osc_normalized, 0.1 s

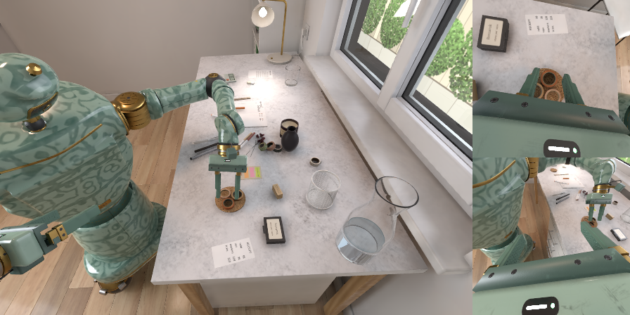R 458 -44 225, -40 79 -46, 77 56 30, 110. L 566 282 55, 38 -50 -78, -79 -61 0, 46. Camera 882 24 611, -51 49 -70, 73 69 -5

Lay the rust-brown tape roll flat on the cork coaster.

[0.000, 0.000, 0.000, 0.000, 0.000, 0.000, -1.00, -0.039, 0.055, 0.082, 0.000, 0.000, 0.000, 0.17]
